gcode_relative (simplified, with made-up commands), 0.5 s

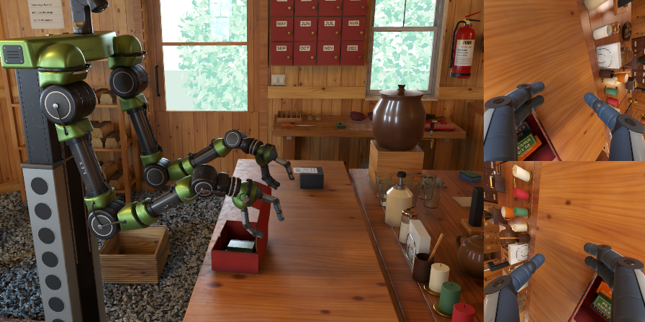R 672 -198 1037, 59 4 -80, -75 -35 -57, 60, tips 0 -39 145, 12 37 147, -12 39 147. L 673 193 1037, 58 -4 -81, 75 -36 56, 60, tips 0 39 145, 12 -38 147, -12 -38 147. Base. Camera 834 -1498 1650, -18 94 -30, 98 18 -1

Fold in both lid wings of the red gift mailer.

T1 G91 G1 X-0.3 Y0.7 Z0.6 A0.0 B0.0 C0.0 S60.4
T2 G91 G1 X-0.3 Y-0.1 Z0.2 A0.0 B0.0 C0.0 S60.3
